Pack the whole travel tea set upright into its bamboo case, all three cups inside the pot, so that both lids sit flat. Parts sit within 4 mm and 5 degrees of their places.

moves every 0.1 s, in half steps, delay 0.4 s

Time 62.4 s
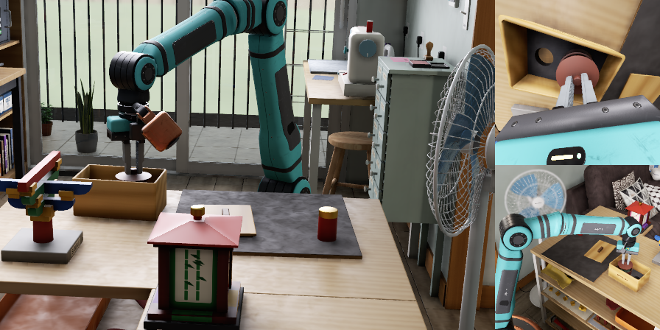C516 R439634695500600500593500538015

hold
hold
R502498501500500500513
hold
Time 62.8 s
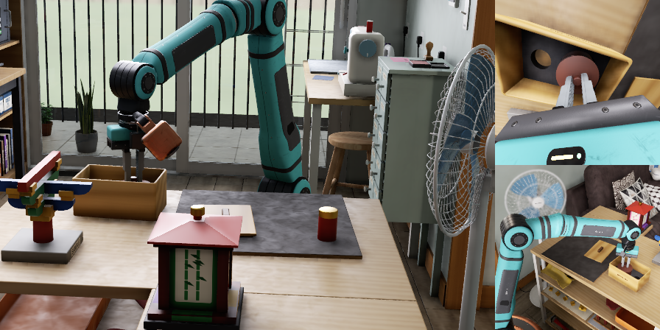C516 R439638695500600500593500538015

hold
hold
R502494501
R502484501
R502470501
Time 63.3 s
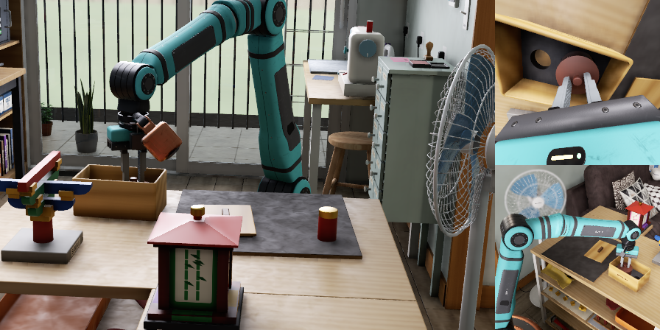C516 R439638695500600500593500538029

R504456500
R509448499500500500532
R522452494
R538458487
